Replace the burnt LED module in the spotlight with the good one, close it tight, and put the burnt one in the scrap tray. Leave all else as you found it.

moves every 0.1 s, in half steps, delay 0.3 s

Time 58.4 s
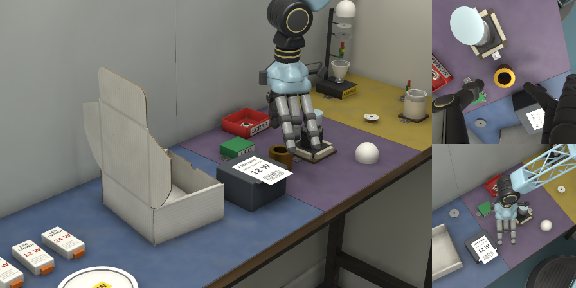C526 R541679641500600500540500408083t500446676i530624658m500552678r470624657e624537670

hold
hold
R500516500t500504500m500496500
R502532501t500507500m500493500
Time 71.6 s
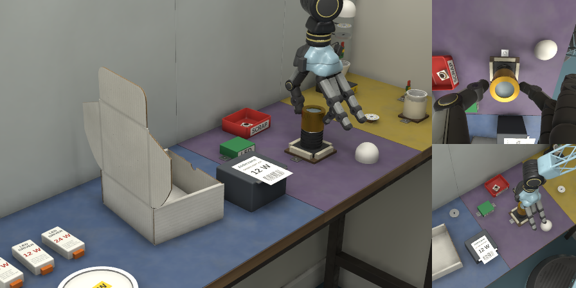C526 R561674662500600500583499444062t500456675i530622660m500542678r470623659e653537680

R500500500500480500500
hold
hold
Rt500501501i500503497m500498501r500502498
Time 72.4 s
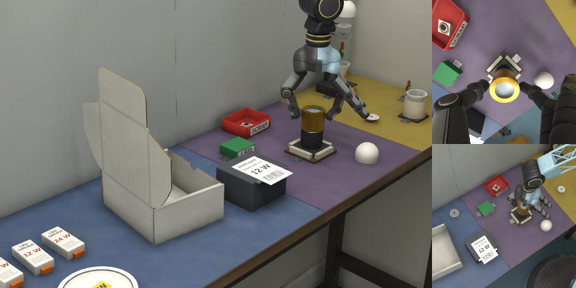C526 R561674662500600500600500494059t500457676i530621660m500540678r470622659e655543688

R501500498500580500500t500508498i500502498m500486497r500501499
R503500499500600500500t500518496i500499501m500472492r500498502
R502500501500606500500t500525493i500495504m500462487r500494505
R500498500500608500500i500493505r500492506
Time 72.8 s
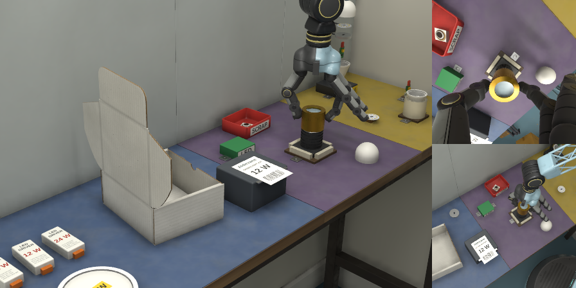C526 R562674662500600500594500466054t500460676i530620661m500538678r470622660e654539683

R500498500500608500500t500526492i500492506r500492506
R502498501500608500500i500492505m500464487r500494504e481466439
R502498501500608500500i500492505r500498501
R500500500500606500500
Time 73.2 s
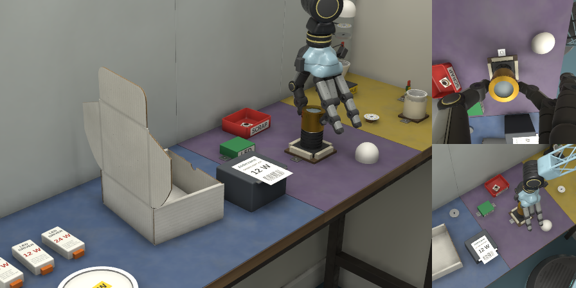C526 R561674662500600499544500410051t500461676i530613666m500536678r470611668e649529668

R501500498500604500500i500493504m500463487r500502498
R503498499500602500500
R503500499501600498500i500494503
R501500498501598498500
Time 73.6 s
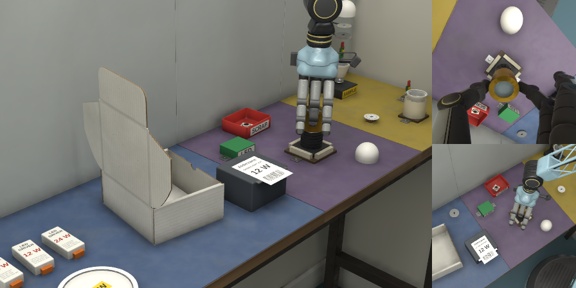C526 R561674662499600500469499405051t500462675i530605672m500536678r470603673e644523656

R500500500500598500500i500496502e485490466
R501500498500598500500
R501500498501596498500i500496501
R501500498501594498500
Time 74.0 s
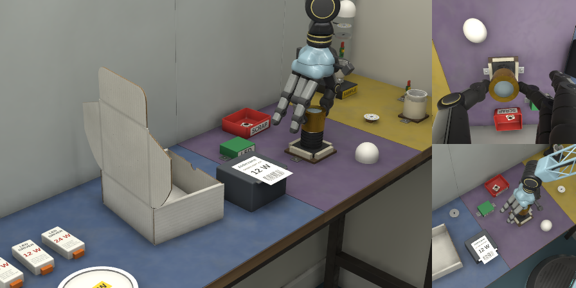C526 R561674662499600500414499449051t500462675i530599675m500536678r470602674e640521648

R501500498501594498500
R503500499500594500500
R501500498502594501500e491498479
R501500498501594498500
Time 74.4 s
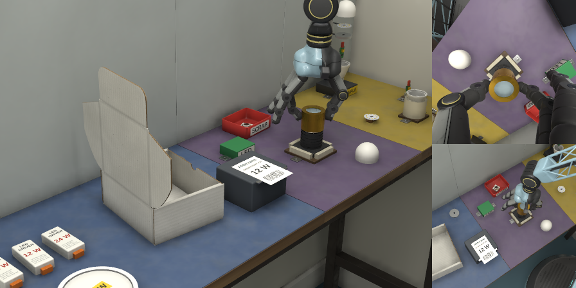C526 R561674662500600500401500516051t500462675i530595676m500536678r470602674e637519641

R501500498501594498500
R501500498500592500500
R501500498500592500500
R500500500500594500500
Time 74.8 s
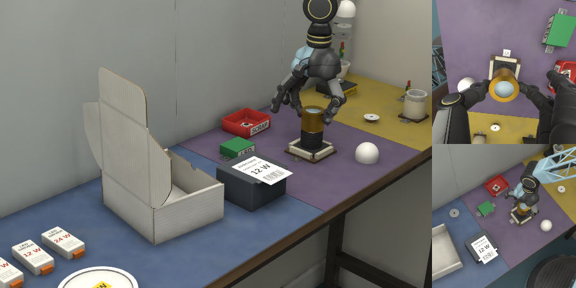C526 R562674662500600501434500575051t500462675i530595676m500536678r470602674e634518637

R498500499501594498500
R499498497501594498500
R498500499500594500500
R498500499500594500500e494500489
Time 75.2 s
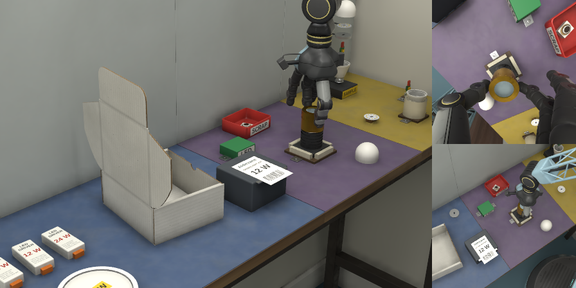C526 R562674662500600501495499600051t500462675i530595676m500536678r470602674e632518633

R498498499500594500500
R498500499500594500500
R498498499500594500500
R500498500500594500500
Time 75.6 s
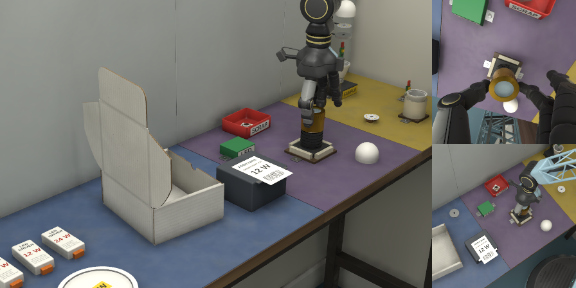C526 R562674662501600500559499581051t500462675i530595676m500536678r470602674e630518630

R500498500500594500500
R500498500502594501500
R500498500502592501500
R498498499500584500500e495500492
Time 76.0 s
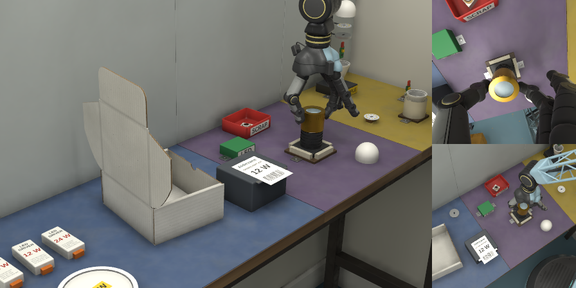C526 R562674662501600499597500525051t500462675i530595676m500536678r470602674e628518626

R500498500500552500500
R500498500500520500500
R500498500
hold
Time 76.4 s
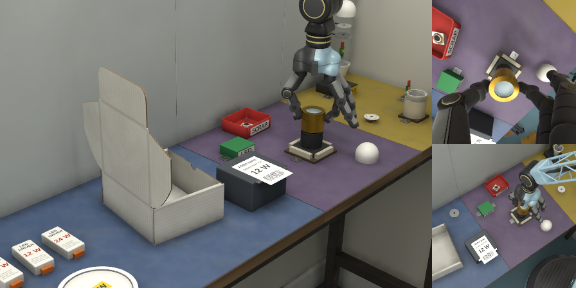C526 R561674662500600499595500470051t500462675i530595676m500536678r470602674e627518624

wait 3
R500496500
hold
hold
Rt500524493i500500501m500465488r500506497
Rt500512498m500482496r500503498
Rt500499500i500499500m500499500r500499500
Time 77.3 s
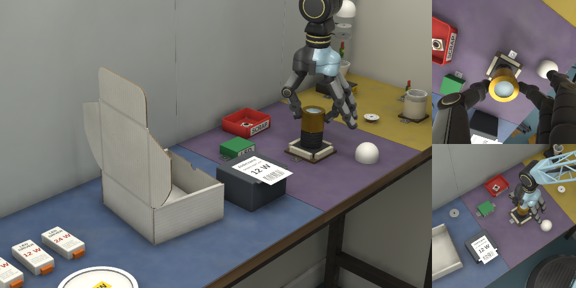C526 R561674662500600499595500469051t500462675i530595676m500536678r470602674e627518624

R500496500500498500500i500499500m500501500r500496503
Ri500500499r500499501
Rt500500499
R500500500500494500500t500499500i500504498m500501500r500501499
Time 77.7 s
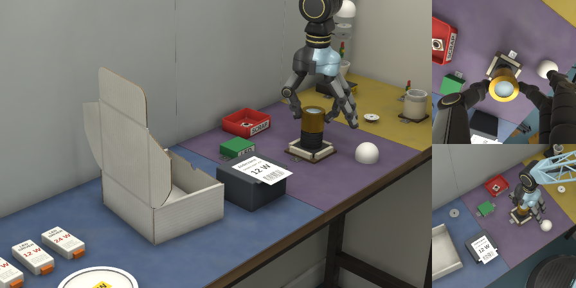C526 R561674662500600499595500469054t500460676i530594676m500538678r470603673e627518624

R500500500500462500500t500496500i500506497m500504500r500503498
R500500500500428500500t500495500i500505498
R500500500500410500500t500497500i500507497r500509495
R500500500500408500500i500513493m500501500r500510493
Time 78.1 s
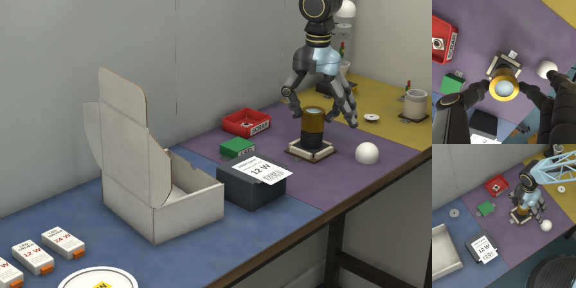C526 R561674662500600499596500474057t500459676i530596675m500539678r470601674e627518624

R502500501498408499500i500515491r500514490
R502500501498408499500i500515490r500511492
R500500500499408502500i500513490r500512491
R500500500499408502500i500509493r500509493e514500520
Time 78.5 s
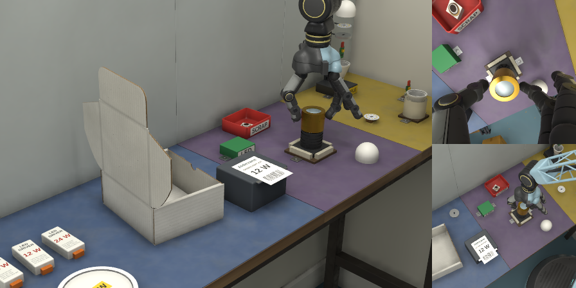C526 R561674662501600500593499536063t500456676i530608669m500542678r470609670e628518627

R500498500500408500500
R499500502498408499500i500502498r500503497
R500500500498408499500r500502498
R501500498500408500500i500501499
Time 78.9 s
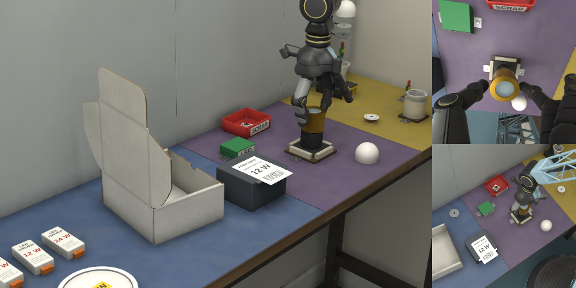C526 R561674662501600500551499586063t500456676i530623658m500542678r470623659e631518630

R501498498499408502500r500504496
R500498500497408501500
R501500503498408499500e512502524
R499500502500408500500
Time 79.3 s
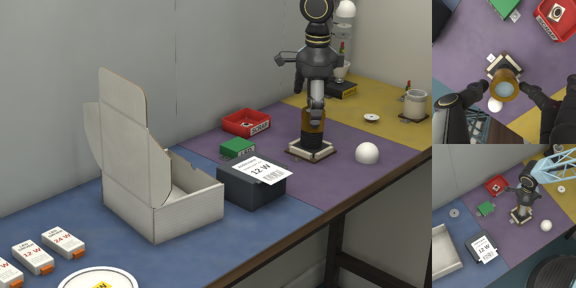C526 R561674662501600501486499599063t500456676i530625657m500542678r470622659e632518633

R500500500500408500500
R501500498500406500500
R500500500500406500500
R500500500498404499500e514506529
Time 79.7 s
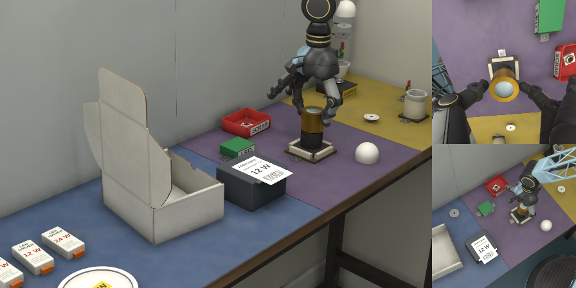C526 R561674662500600501428499569063t500456676i530625657m500542678r470622659e635519637

R500500500498404499500
R501500503498404499500
R500500500500404500500
R500500500500404500500e516508536
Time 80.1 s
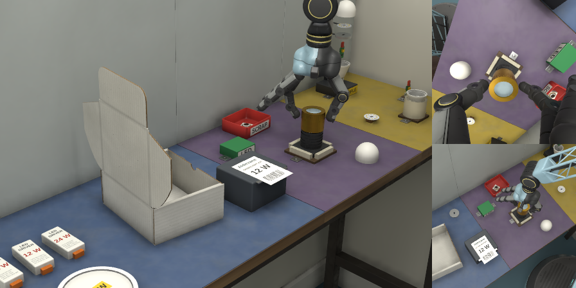C526 R561674662500600501400500507063t500456676i530625657m500542678r470622659e637520643

R500500500500402500500
R501500503497400501500
R500500500498400499500
R500500500500400500500
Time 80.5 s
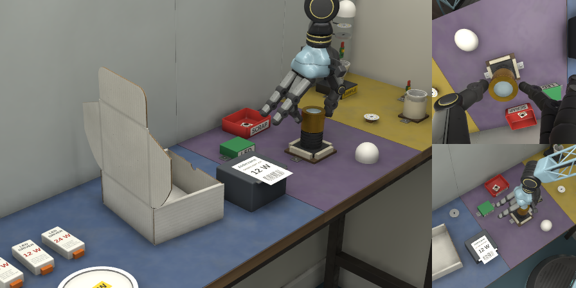C526 R561674662500600501419500441063t500456676i530625657m500542678r470622659e641521649

R500500500500398500500
R500500500500396500500e522524560
R499500502498396499500
R499500502498396499500
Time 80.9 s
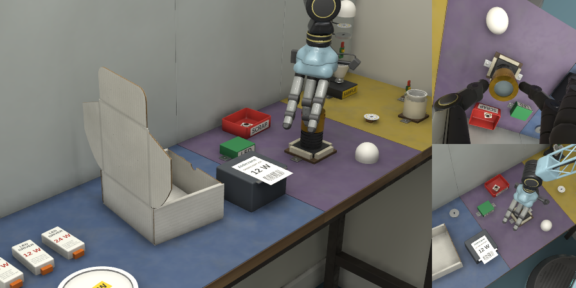C526 R561674662499600500479500402063t500456676i530625657m500542678r470622659e645524658

R500500500500396500500
R500500500500394500500
R500500500500394500500
R498500499497396501500
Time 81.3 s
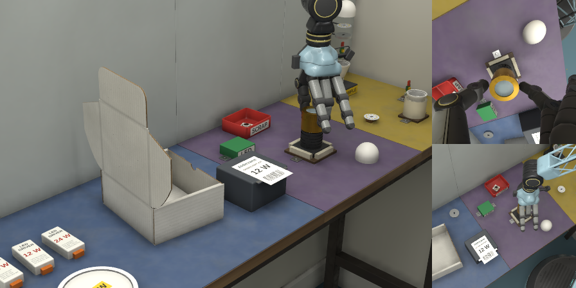C526 R561674662500600499552499415063t500456676i530625657m500542678r470622659e650531671

R498500499500418500500e516544560
R500502500500458500500
hold
R501500498
